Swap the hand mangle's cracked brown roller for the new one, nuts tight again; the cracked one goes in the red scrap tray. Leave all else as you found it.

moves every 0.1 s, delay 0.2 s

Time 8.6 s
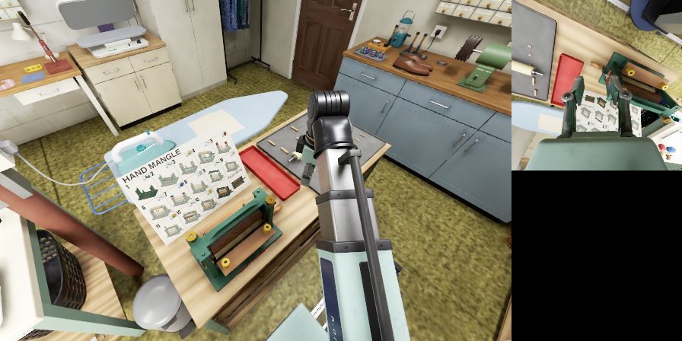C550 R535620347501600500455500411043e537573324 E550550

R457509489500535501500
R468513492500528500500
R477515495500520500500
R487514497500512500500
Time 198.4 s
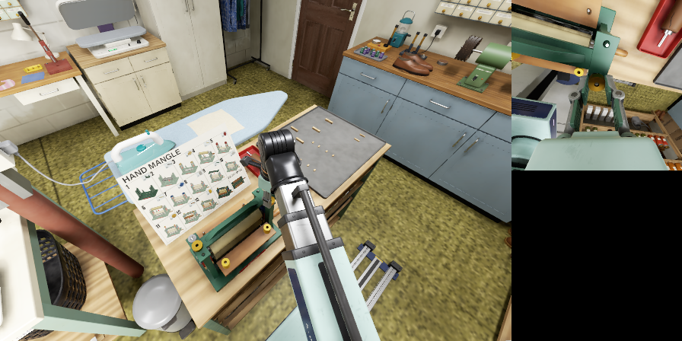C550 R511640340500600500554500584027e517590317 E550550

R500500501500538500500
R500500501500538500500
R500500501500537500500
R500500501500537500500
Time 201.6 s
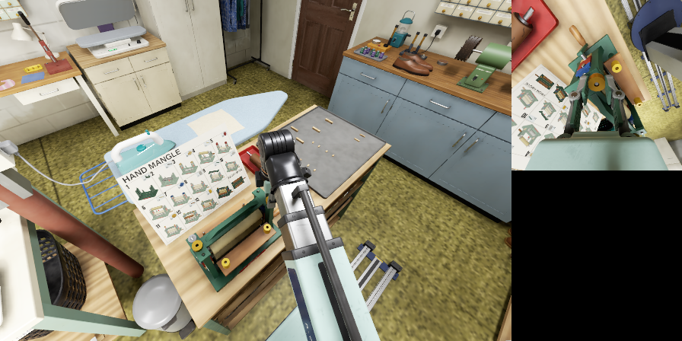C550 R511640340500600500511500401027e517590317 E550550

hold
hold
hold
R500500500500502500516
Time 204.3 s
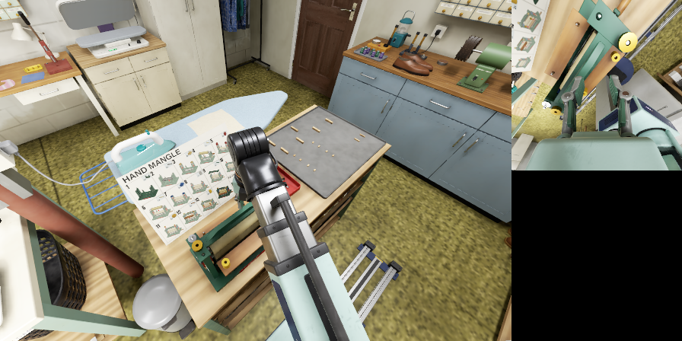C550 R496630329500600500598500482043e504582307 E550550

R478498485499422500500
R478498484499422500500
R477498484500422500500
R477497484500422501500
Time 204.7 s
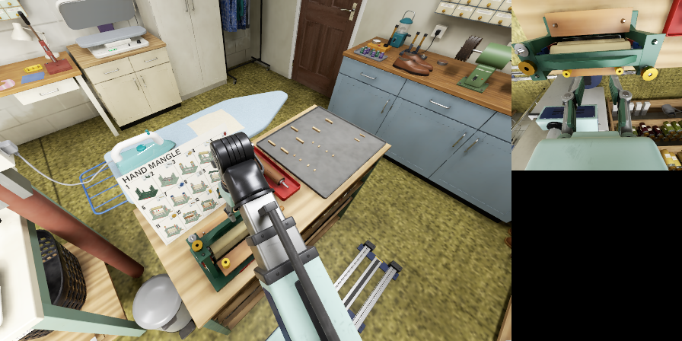C550 R488629324500600500577499564043e498582303 E550550

R477497484499422501500
R478498484499422500500
R478498484499422500500
R478498484500422500500
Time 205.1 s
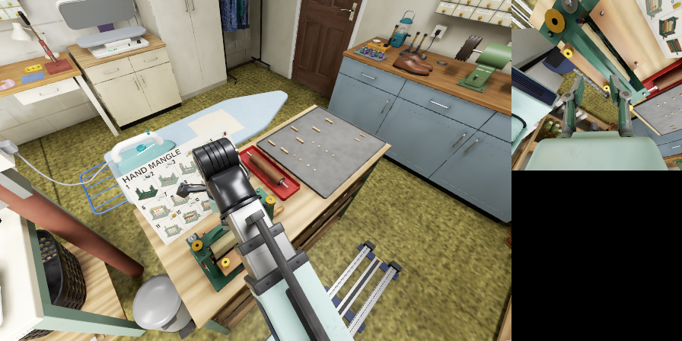C550 R480628318500600500490500599043e492581298 E550550

R477498484500422500500
R477499484500423500500
R477500484499426500500
R478501485499431500500
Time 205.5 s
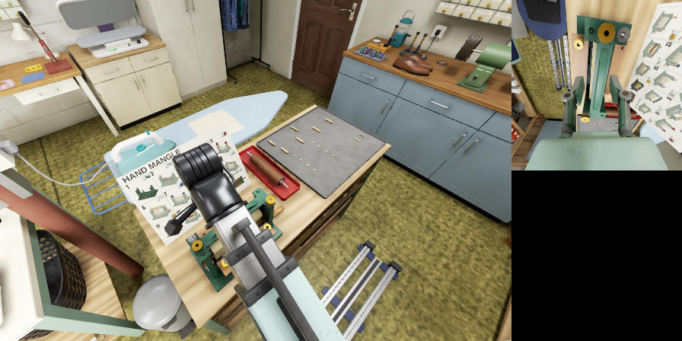C550 R473628313500600500417500556043e486581294 E550550

R478503485499441500500
R479505485500451501500
R481509487500464501500
R485512489500475501500
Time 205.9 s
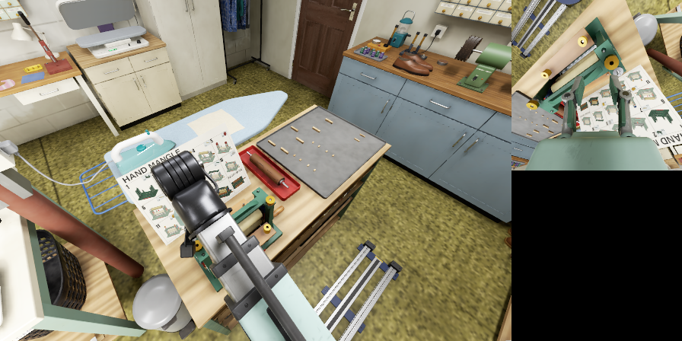C550 R465628308501600500402501481043e480581290 E550550

R490513493500486500500
R495511496
R498507499
hold
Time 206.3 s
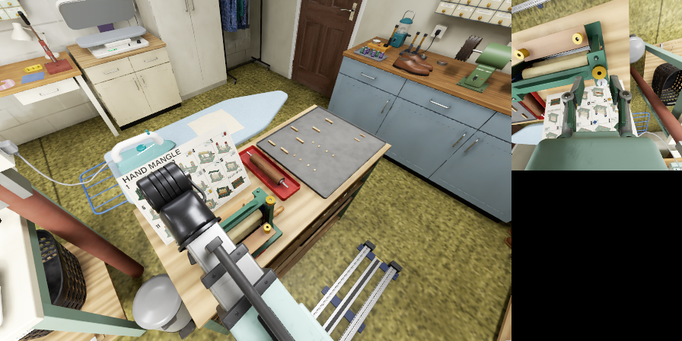C550 R460631304500600500414500449043e476583287 E550550

R500501500
hold
hold
R500505500
R499511501
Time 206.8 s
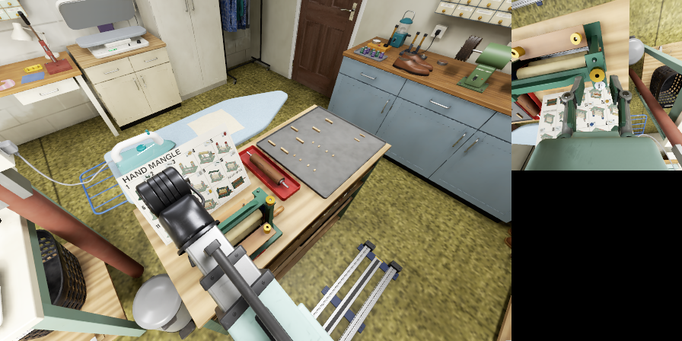C550 R460633303500600500415500448043e476585286 E550550

R499517501
R499519500
R500516500
R500511500
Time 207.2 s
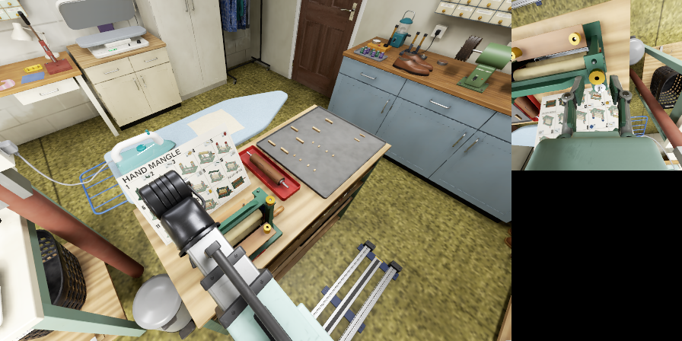C550 R459636304500600500415500448043e476587286 E550550

R500506500
hold
hold
R500500500499500500478
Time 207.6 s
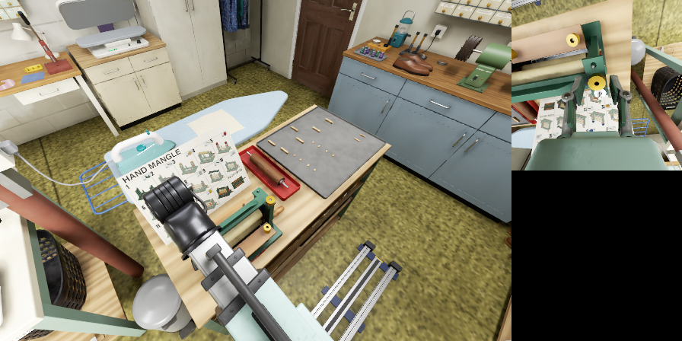C550 R459640304500600500415500448043e476591286 E550550

hold
R500501500
hold
hold
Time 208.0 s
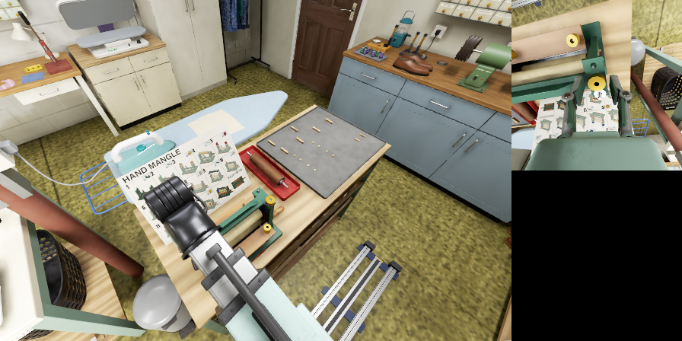C550 R459640304500600500415500448043e476591287 E550550

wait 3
R500496500500500500490
R500492500
R500486500
R500484501
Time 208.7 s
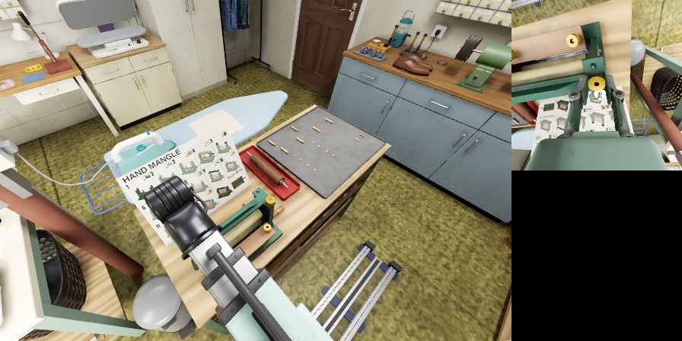C550 R459640304500600500415500448027e476591287 E550550

R498484503
R495486506
R492490509
R490495512
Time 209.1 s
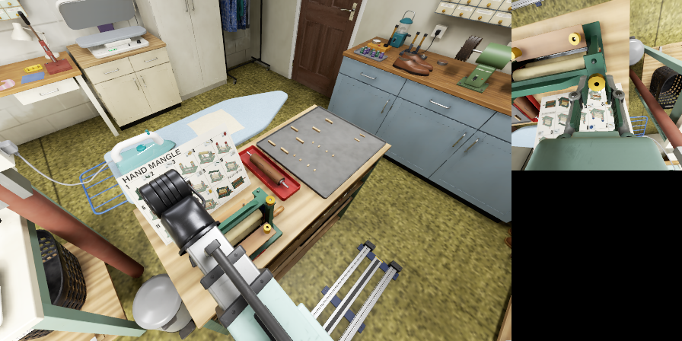C550 R459635304500600500415500448027e475587287 E550550

R489499513
R489501513501501500500
R492503510
R495504506
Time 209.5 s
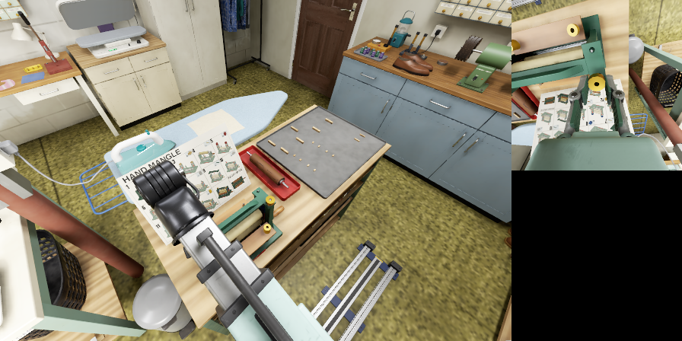C550 R456633307500600499415500448027e472585290 E550550

hold
hold
hold
R500500500
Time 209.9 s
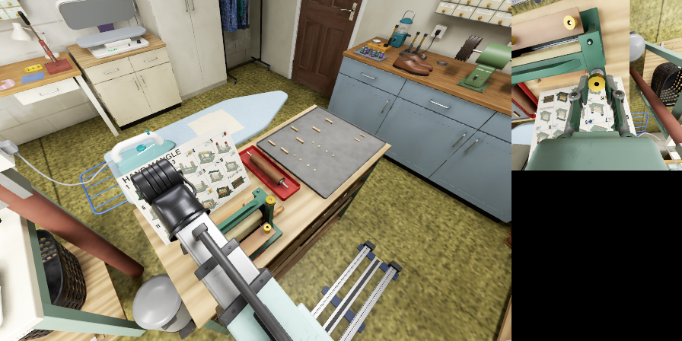C550 R454635310500600500414500449027e470586292 E550550

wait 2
R500501500
hold
R500503501
R500505501
R500507500
R500507500
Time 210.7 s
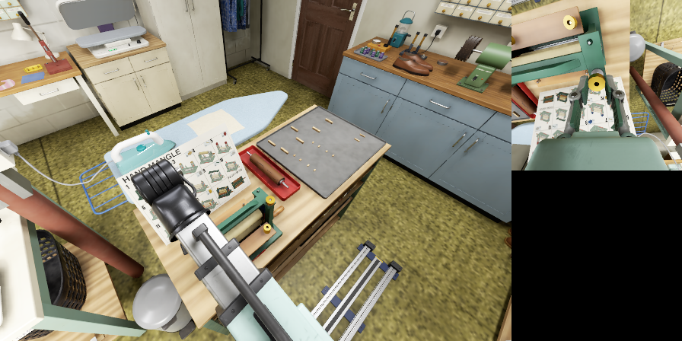C550 R454635310500600500414500449027e470586292 E550550

R500507500
R500507500
hold
hold
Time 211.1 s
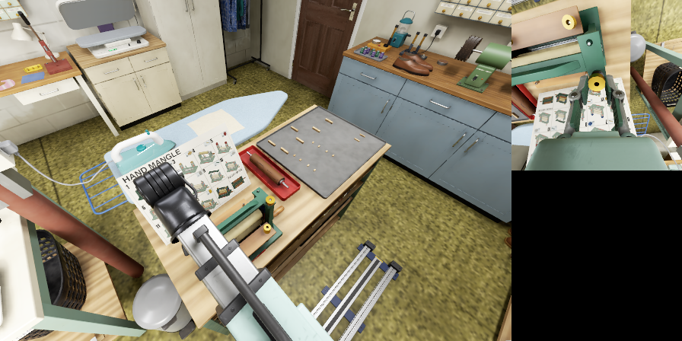C550 R454637310500600500414500449027e470588292 E550550

R500501500500525500500
R500501500500550500500
R500501500500571500500
R500501500500578500500
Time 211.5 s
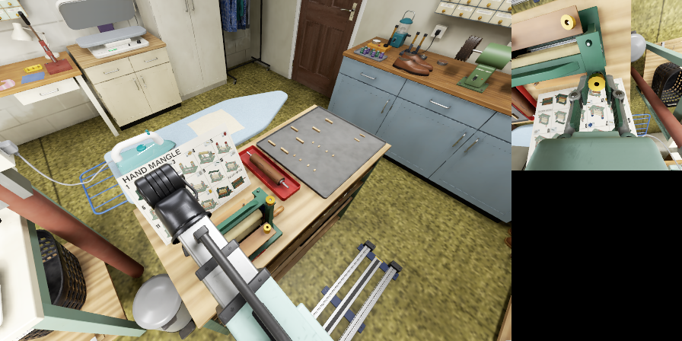C550 R454638310500600500414500449027e470589293 E550550

R500501500500580500500
R500501500500581500500
R500501500500581500500
R500501500500582500500
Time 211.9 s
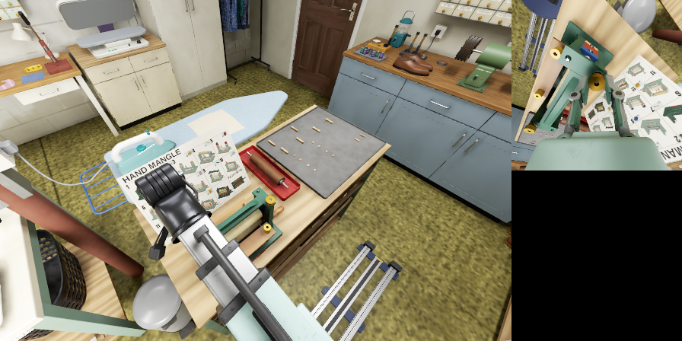C550 R454638310500600500405500530027e470589293 E550550

R500501500501582500500
R500501500501582500500
R500501500500581500500
R500501500500581500500
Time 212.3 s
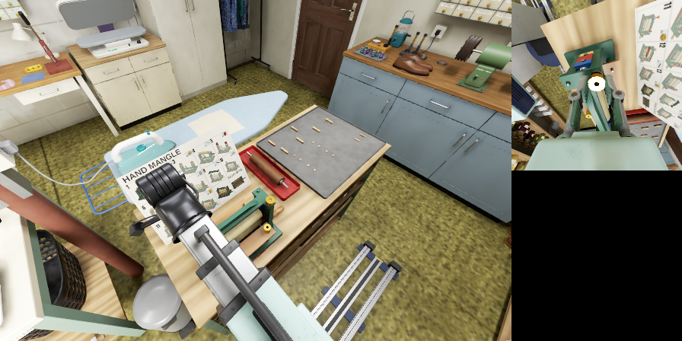C550 R454638310500600500464500593027e471589293 E550550

R500501500500581500500
R500501500500582499500
R500501500500582499500
R500501500500582499500
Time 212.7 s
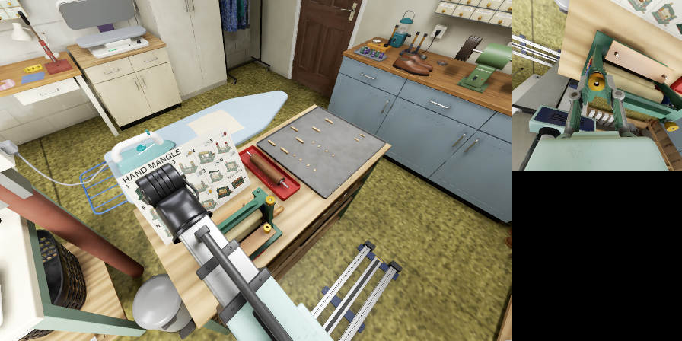C550 R454638310500600500541501591027e471589293 E550550

R500501500500581499500
R500501500500581499500
R500501500500581499500
R500501500500581499500
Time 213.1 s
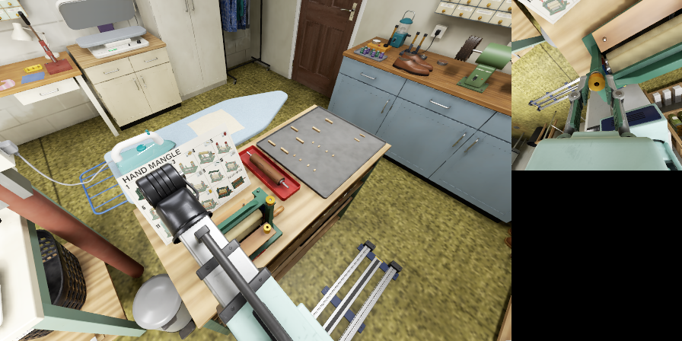C550 R454638310500600500599501514027e471589293 E550550

R500501500500582499500
R500501500500582499500
R500501500500582499500
R500501500500581500500
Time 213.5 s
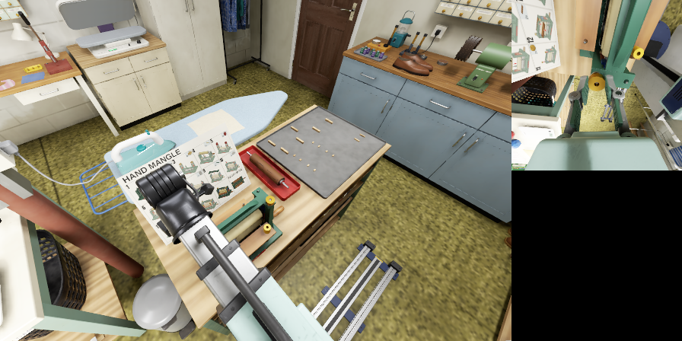C550 R454638310499600500572500431027e471589293 E550550

R500501500500581500500
R500502500500573500512
R500501500500532500500
R500501500500483500500
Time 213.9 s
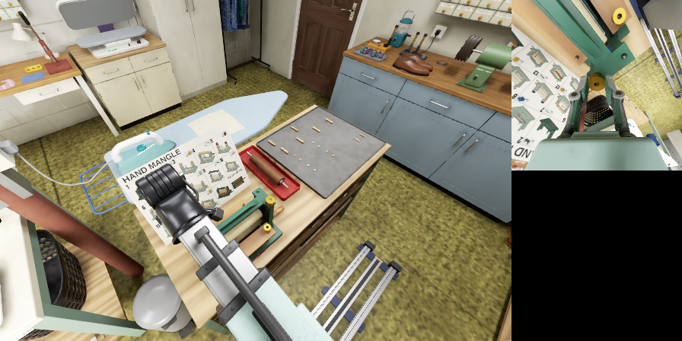C550 R454638310500600500491500400027e471589292 E550550

R500500500500444500500
R500500500500426500500
R500500500500421500500
R500500500500420500500
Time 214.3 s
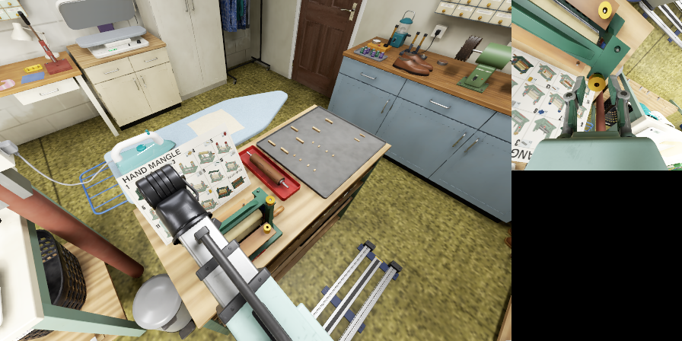C550 R454639310500600500483500401039e471589292 E550550

R500500500500419500500
R500500500500419500500
R500500500500419500500
R500500500500419500500
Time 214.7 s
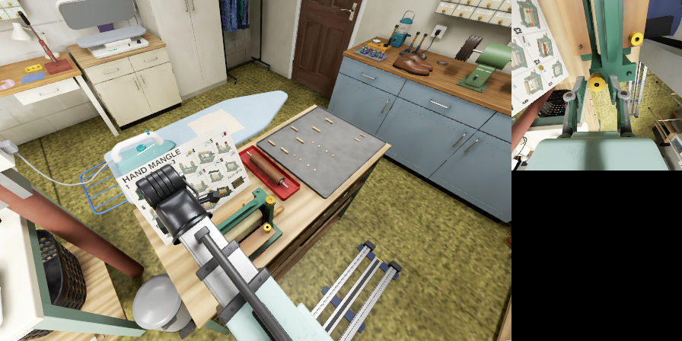C550 R454639310500600500565500424039e471589292 E550550

R500500500500419499500
R500500500500419499500
R500500500500419500500
R500500500500419500500
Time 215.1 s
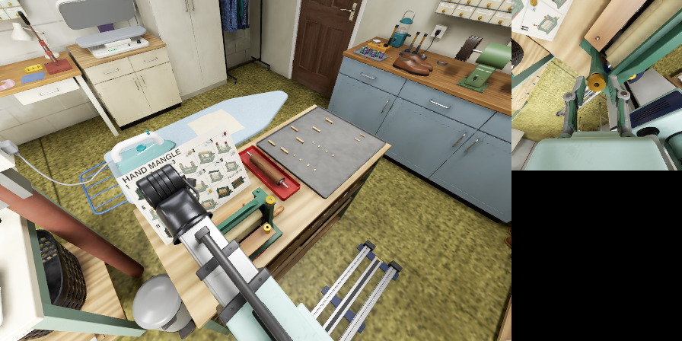C550 R454639310500600500600500504039e471589292 E550550

R500500500500420500500
R500500500500420500500
R500500500500420500500
R500500500500419500500
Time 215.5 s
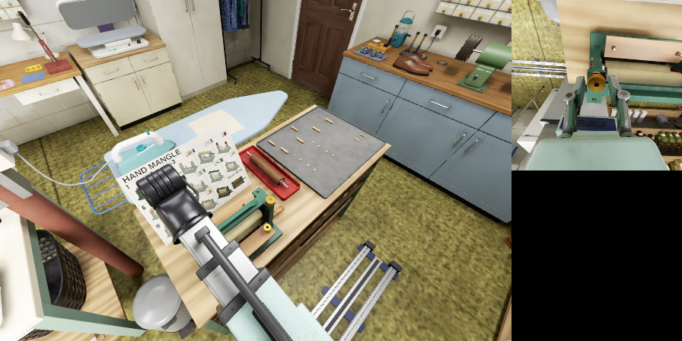C550 R454639310500600500559500581039e471589292 E550550

R500500500500419500500
R500500500500419500500
R500500500500419500500
R500500500500419500500
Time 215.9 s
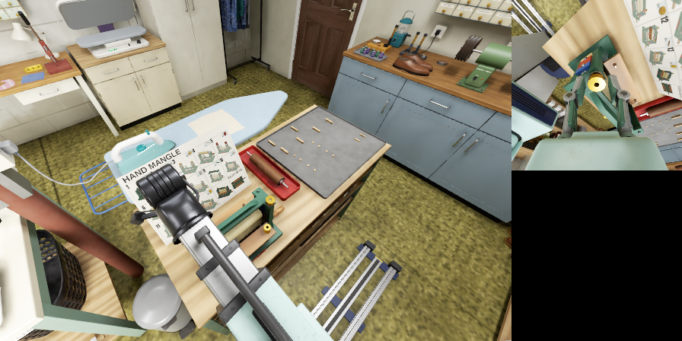C550 R454639310500600500473500596039e471589293 E550550

R500500500500419500500
R500500500500419500500
R500500500500419500500
R500500500500424500500
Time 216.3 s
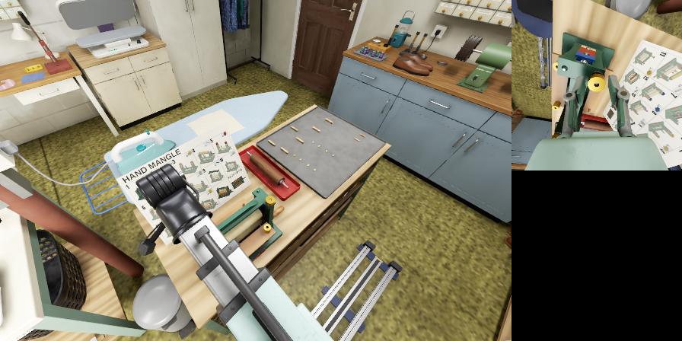C550 R454639310500600500408500539039e471589293 E550550

R500500500500444500500
hold
hold
hold
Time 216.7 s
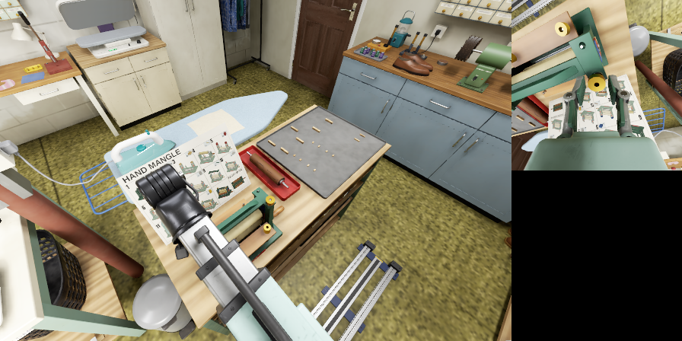C550 R454639310500600500409500458039e471589293 E550550

hold
hold
R500500500500525500482
R500500500500550500500
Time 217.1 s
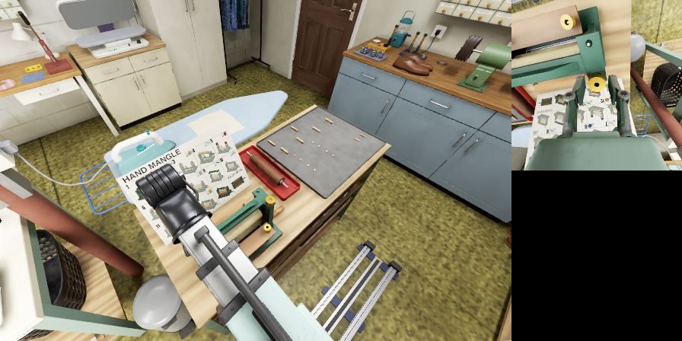C550 R454639310500600500414500448039e471589293 E550550

R500500500500571500500
R500500500500578500500
R500500500500580500500
R500500500500580500500
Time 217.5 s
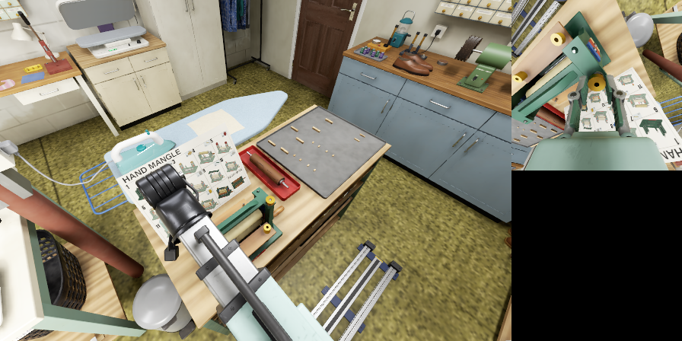C550 R454639310500600500400500498029e471589293 E550550

R500500500500581500500
R500500500500581500490
R500500500500581500500
R500500500500581499500
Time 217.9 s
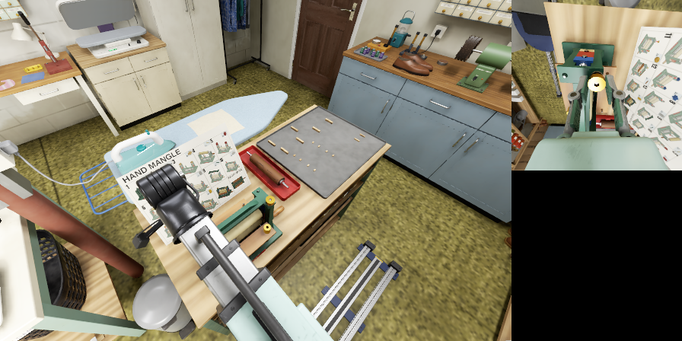C550 R454639310500600500436500577029e471589293 E550550

R500500500500581499500
R500500500500581500500
R500500500500581500500
R500500500500581500500
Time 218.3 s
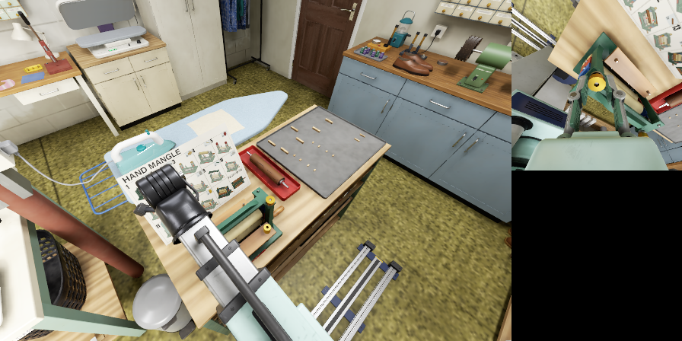C550 R454639310500600500520500598028e471589293 E550550

R500500500500580500500
R500500500500580500500
R500500500500581500500
R500500500500581500500
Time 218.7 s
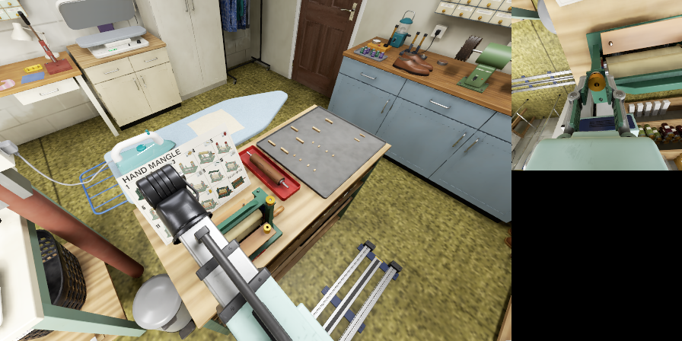C550 R454639310500600500584500555028e471589293 E550550

R500500500500581500500
R500500500500581500500
R500500500500581499500
R500500500500581499500
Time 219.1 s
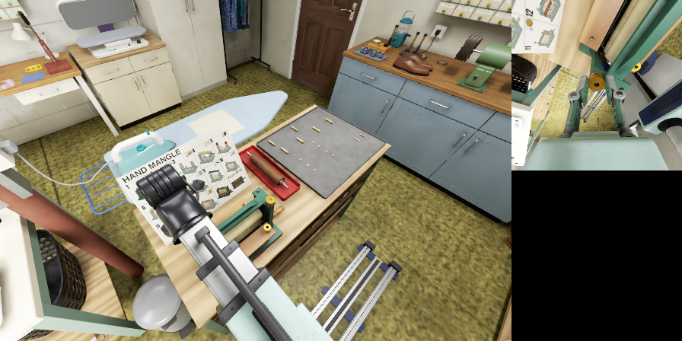C550 R454639310500600500591500458028e471589292 E550550

R500500500500581500500
R500500500500581500500
R500500500500581500500
R500500500500572500511
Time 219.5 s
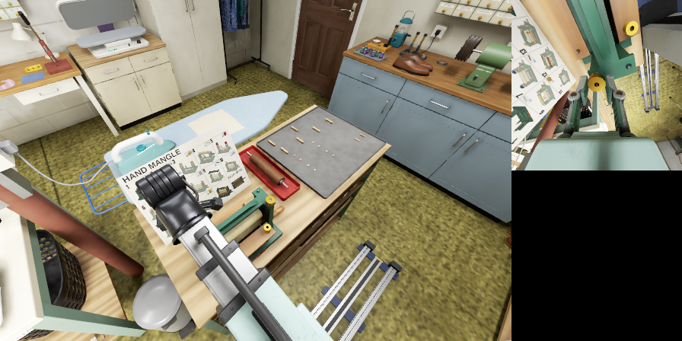C550 R454639310500600500524500403028e471589292 E550550

R500500500500531500500
R500500500500482500500
R500500500500444500500
R500500500500426500500
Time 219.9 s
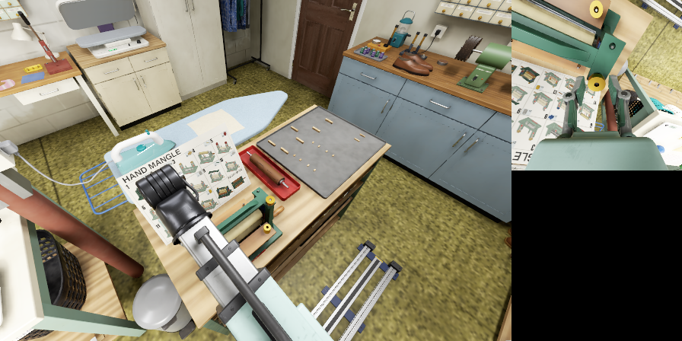C550 R454639310500600500461500408040e471589292 E550550

R500500500500421500500
R500500500500420500500
R500500500500419500500
R500500500500419500500
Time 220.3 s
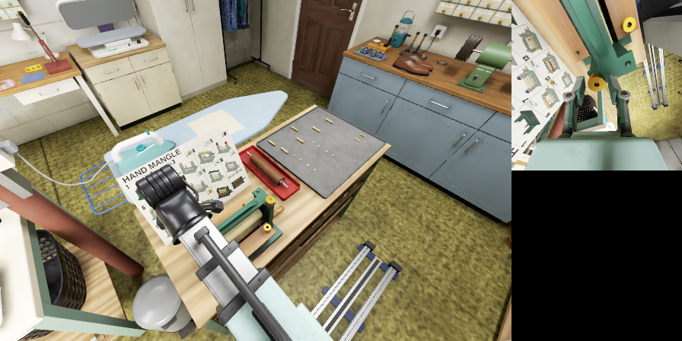C550 R454639310500600500537500407040e471589292 E550550

R500500500500419500500
R500500500500419500500
R500500500500419500500
R500500500500419500500
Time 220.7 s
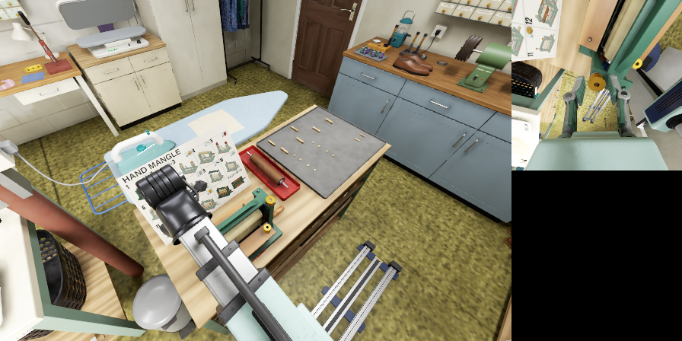C550 R454639310500600500596500471040e471589292 E550550

R500500500500420500500
R500500500500420500500
R500500500500420499500
R500500500500419499500
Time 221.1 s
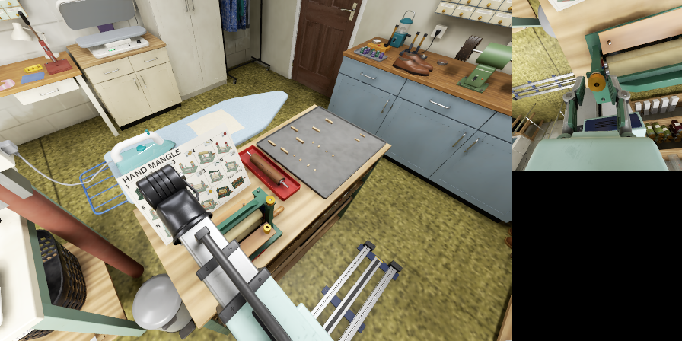C550 R454639310499600500582500557040e471589292 E550550

R500500500500419500500
R500500500500419500500
R500500500500419500500
R500500500500419500500
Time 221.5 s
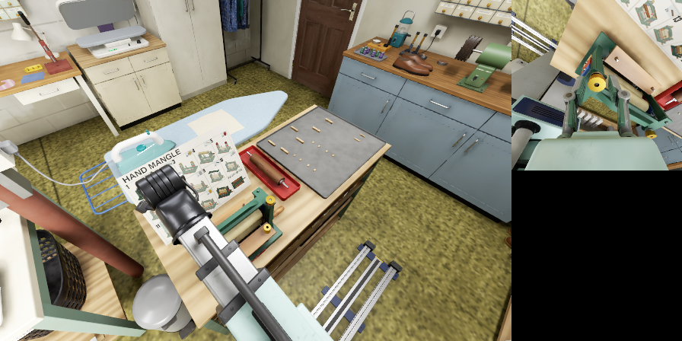C550 R454639310500600500518500598040e471589292 E550550

R500500500500419500500
R500500500500419500500
R500500500500419500500
R500500500500419500500
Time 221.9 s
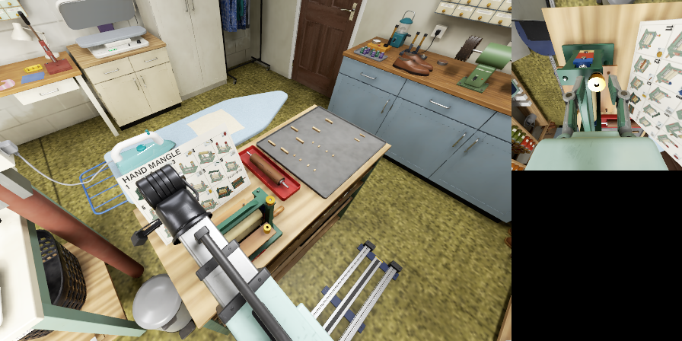C550 R454639310500600500426500567040e471589292 E550550

R500500500500420500500
R500500500500424500500
R500500500500444500500
hold
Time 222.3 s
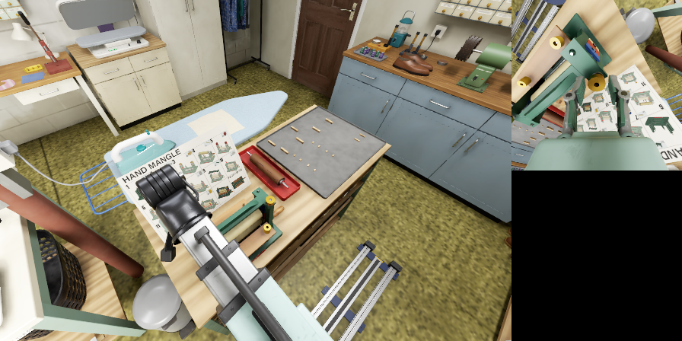C550 R454639310500600500401500484040e471589292 E550550

hold
hold
hold
hold
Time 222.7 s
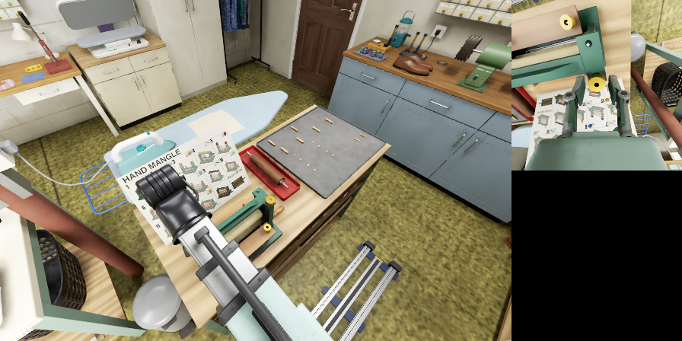C550 R454639310500600500414500449040e471589292 E550550

R500500500500525500481
R500500500500550500500
R500500500500570500500
R500500500500578500500
R500500500500580500500
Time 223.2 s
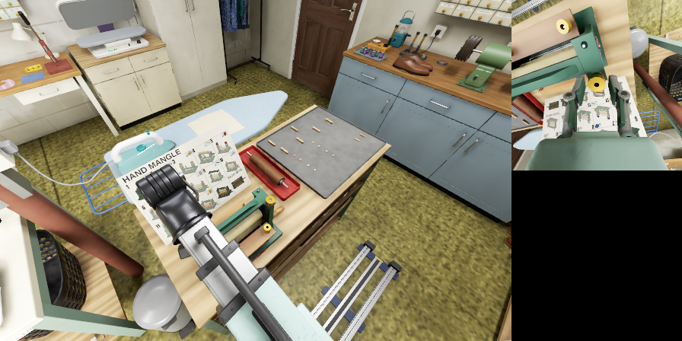C550 R454639310500600500409500459040e471589292 E550550

R500500500500581500500
R500500500500581500500
R500500500500581500500
R500500500500581500500
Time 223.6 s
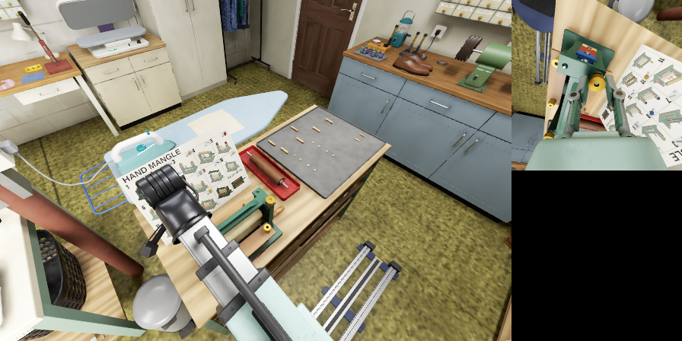C550 R454639310500600500414500551028e471589293 E550550

R500500500500580500490
R500500500500580500500
R500500500500581500500
R500500500500581500500
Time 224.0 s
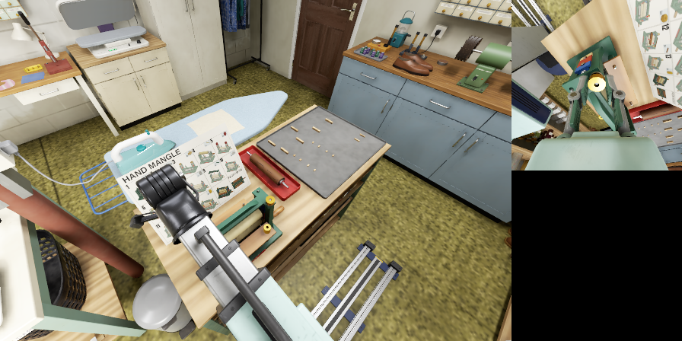C550 R454639310500600500487500599028e471589293 E550550

R500500500500581500500
R500500500500581500500
R500500500500581499500
R500500500500581499500
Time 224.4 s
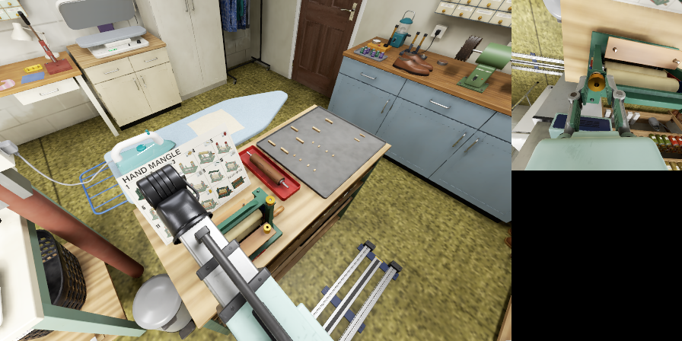C550 R454639310500600500569500572028e471590293 E550550

R500500500500581499500
R500500500500581500500
R500500500500581500500
R500500500500581500500
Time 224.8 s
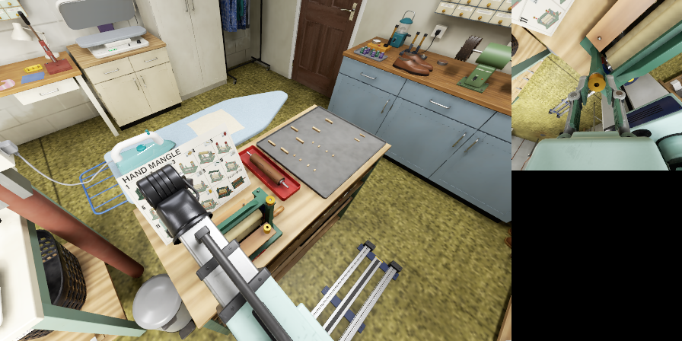C550 R454639310500600500600500491028e471590293 E550550

R500500500500581500500
R500500500500581499500
R500500500500580500500
R500500500500580500500
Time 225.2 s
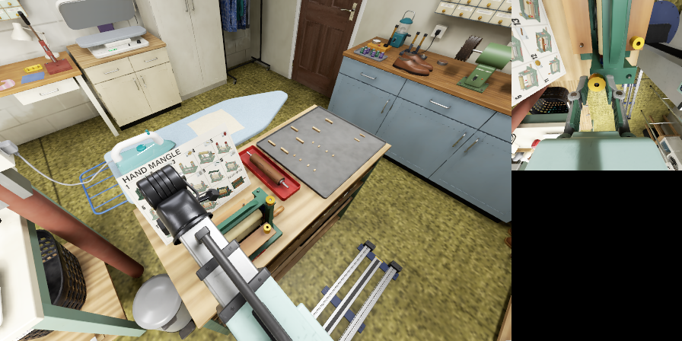C550 R454639310500600500554500416028e471590292 E550550

R500500500500572500511
R500500500500531500500
R500500500500483500500
R500500500500444500500
